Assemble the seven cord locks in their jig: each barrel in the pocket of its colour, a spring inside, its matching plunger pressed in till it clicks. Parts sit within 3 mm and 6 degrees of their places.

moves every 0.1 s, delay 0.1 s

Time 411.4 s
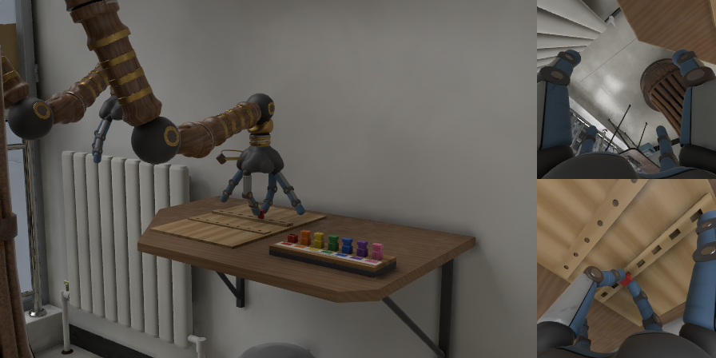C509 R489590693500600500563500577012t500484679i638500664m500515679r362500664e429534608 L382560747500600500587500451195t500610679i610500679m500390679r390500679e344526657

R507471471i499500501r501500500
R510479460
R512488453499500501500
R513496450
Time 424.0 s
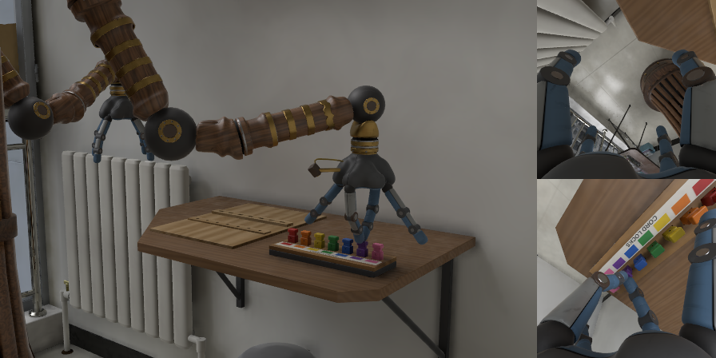C509 R545585591500600500563500577000t500490680i641500663m501504678r359500662e442528578 L382560747500600500587500451195t500610679i610500679m500390679r390500679e344526657

R498516499
R497515499
hold
hold
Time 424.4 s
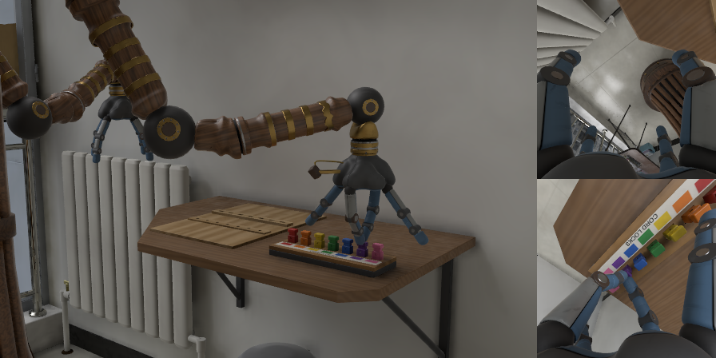C509 R545586591501600500563499577000t500489681i641500663m501503677r359500662e442528578 L382560747500600500587500451195t500610679i610500679m500390679r390500679e344526657

R497504499
R498494498e501499496
R505492494
R512492489
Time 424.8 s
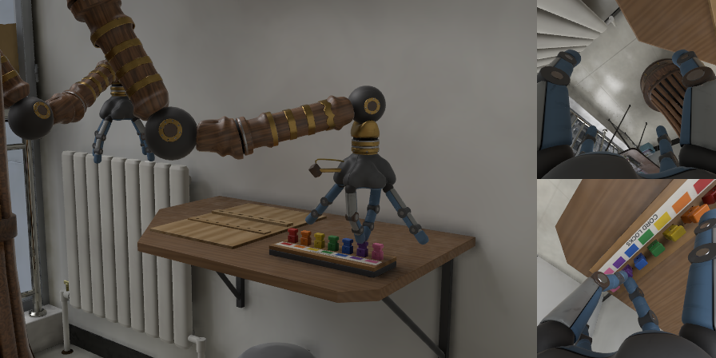C509 R546585591500600500563500577000t500490680i641500662m501505679r359500662e442528578 L383560747500600500587500451195t500610679i610500679m500390679r390500679e344526657

R514496487
R514500488
R508506493
R502510497
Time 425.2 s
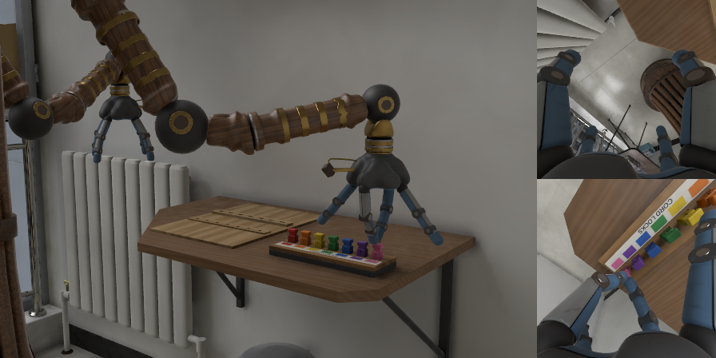C509 R552584585500600500563500577000t500490680i641500663m501506679r359500662e448524575 L382560747500600500587500451195t500610679i610500679m500390679r390500679e344526657

R498512500
R497516499
R497517499
hold
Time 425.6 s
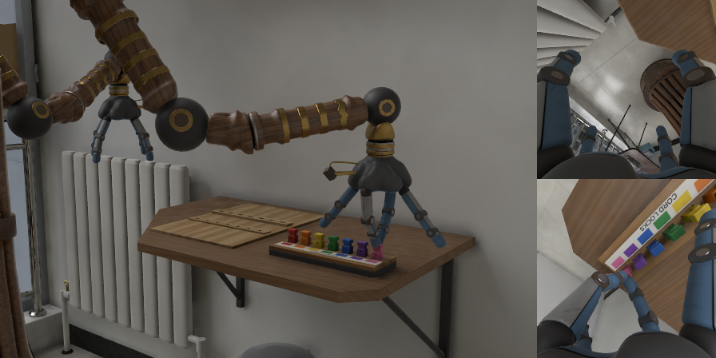C509 R553586586501600500563499577000t500489680i641500662m501504677r359500662e449523575 L382560747500600500587500451195t500610679i610500679m500390679r390500679e344526657

hold
R497509499
R497500499t500505497m499500500
R497484499t500496499i501500499m499509502r499500499
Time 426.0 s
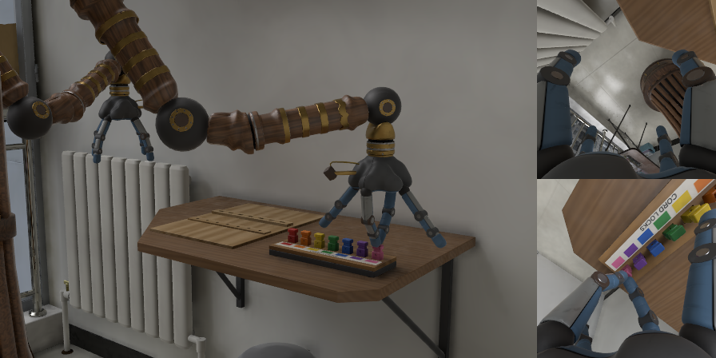C509 R553585585500600500563500577000t500490680i641500662m501505678r359500662e449523575 L383560747500600500587500451195t500610679i610500679m500390679r390500679e344526657

R496464500t500480500i504500497m499527503r496500497
R493449500t500472500i505500496m499538501r495500496
R490447501t500472499e506494494
R490460501i503500497r497500497
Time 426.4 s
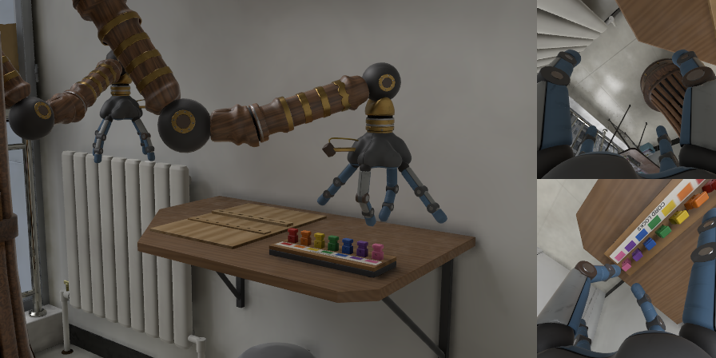C509 R551570585501600500564500577046t500467680i644500660m500532680r356500659e449523574 L383560747500600500587500451195t500610679i610500679m500390679r390500679e344526657

R492475500
R493483500i503500497r497500497
R493483500i504500496e503497495
R494482501500500500500e504492480
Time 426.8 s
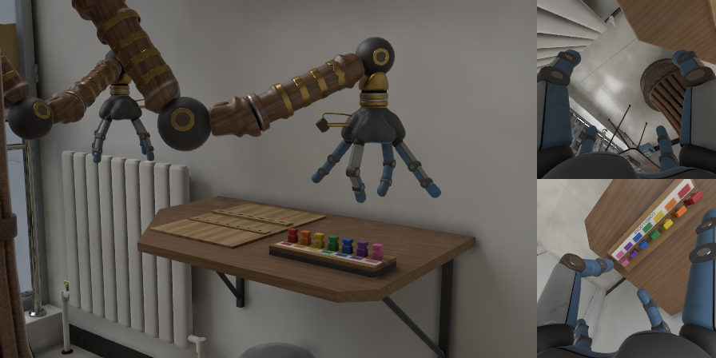C509 R548558586500600500564500577069t500455679i643500660m500544679r357500660e450522572 L383560747500600500587500451195t500610679i610500679m500390679r390500679e344526657

R490481500e504486463
R483481499e501483453
R480484499e498485459
R483491500e497491474
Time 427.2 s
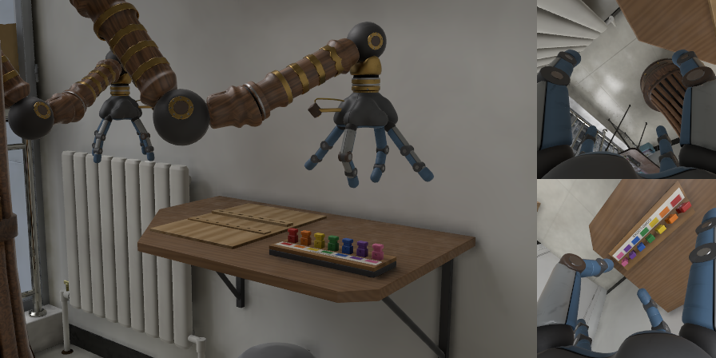C509 R543552586501600499564500577069t500455679i643500660m500544679r357500660e450518559 L382560747500600500587500451195t500610679i610500679m500390679r390500679e344526657

R489497501e499495488
R494499501
R498499500
hold
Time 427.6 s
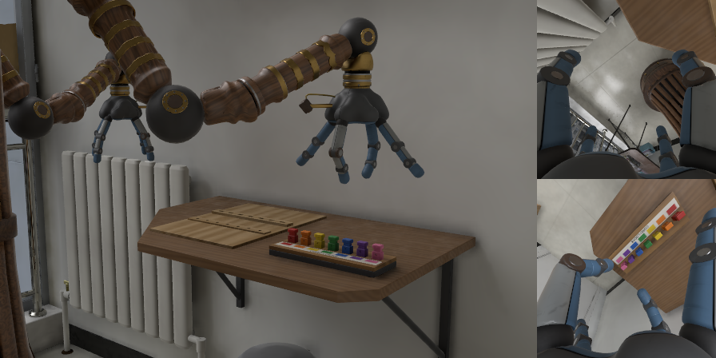C509 R540550587501600500564500577069t500455679i643500660m500544679r357500660e448516552 L382560747500600500587500451195t500610679i610500679m500390679r390500679e344526657

hold
hold
hold
hold
